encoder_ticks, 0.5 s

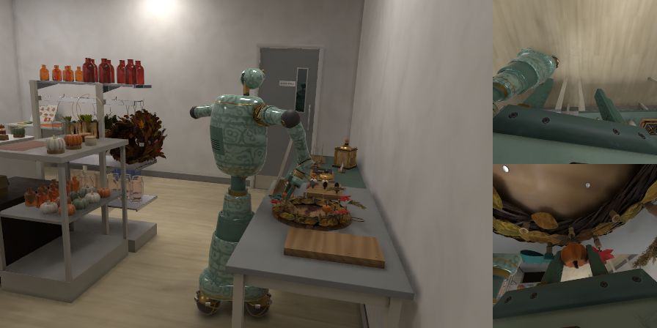R joints 66 106 -123 120 101 -70 -129, 37 -464 107, -44 15 -89, -33 -94 1, 42. L joints -67 60 82 131 136 -130 2, 195 500 324, 0 0 -100, 83 55 0, 80. Torso joints 453. Base. Camera -1072 -1949 683, 49 85 -22, 87 -49 4
2800,3259,652,3419,3192,1249,579,42,1280,2729,2984,3536,3595,567,2069,80,453,0,0,2048

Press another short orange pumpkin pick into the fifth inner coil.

2797,3228,629,3395,3178,1287,574,32,1280,2729,2984,3536,3595,567,2069,80,453,0,0,2048
